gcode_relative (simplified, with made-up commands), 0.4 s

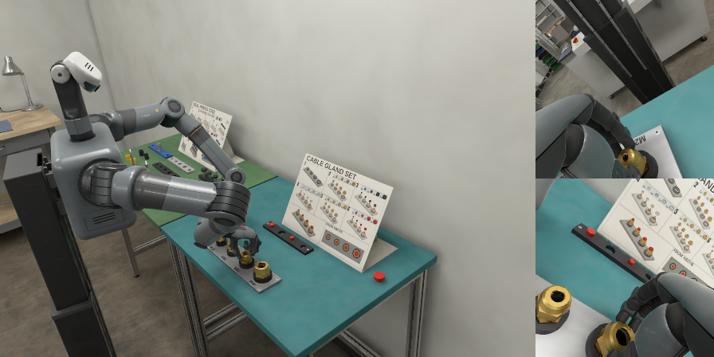R 445 -74 62, 0 0 -100, 99 11 0, 31, tips 17 23 123, 26 70 124, 6 69 124, -13 42 56. L 409 94 61, 0 -1 -100, 92 39 -1, 18, tips 16 -29 123, 25 -63 125, 6 -63 124, -14 -43 56. Base. Camera 68 -1247 959, 34 82 -45, 90 -42 -9

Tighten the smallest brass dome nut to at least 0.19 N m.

T1 G91 G1 X-0.1 Y-0.7 Z-0.2 A0.1 B-0.2 C-28.0 S15.8
T2 G91 G1 X0.9 Y-0.5 Z-0.1 A-0.2 B-0.2 C-27.9 S3.4
